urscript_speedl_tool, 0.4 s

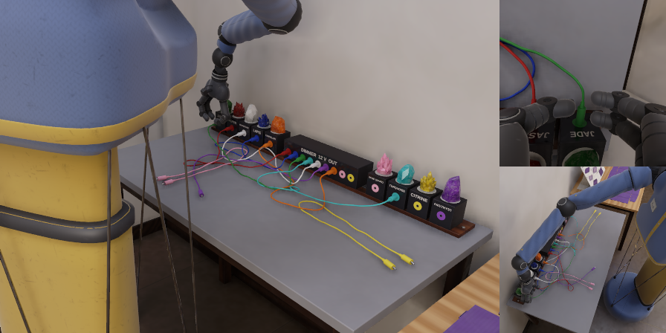R -129 663 1911, -15 98 13, -71 -20 68, 19, tips 0 -21 159, 15 19 160, -15 22 160. Base. Camera 723, 1 41 91, 100 -2 0

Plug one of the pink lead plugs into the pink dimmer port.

speedl(in_tool([0.177, -0.058, -0.084, 0.13, 0.16, -0.99]), a=5)
rq_move(226)
set_thumb([0.000, 0.000, 0.000])
set_index([0.000, 0.000, 0.000])
set_middle([0.000, -0.003, 0.000])
set_base([0.000, 0.000, 0.000])
